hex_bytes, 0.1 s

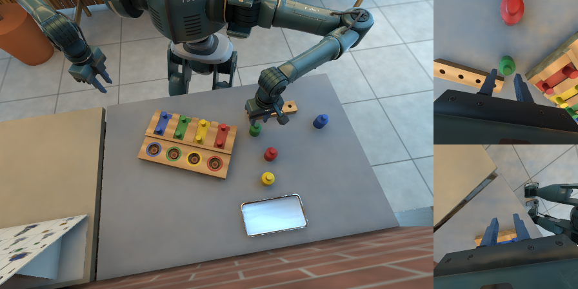R -410 556 467, 0 100 0, 25 0 97, 32. L 136 640 362, -1 100 0, -96 -1 -28, 38. Base. Camera 728, -3 92 39, 100 3 0

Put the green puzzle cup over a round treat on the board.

800800800800800800B487FC803808800800800A84800800800
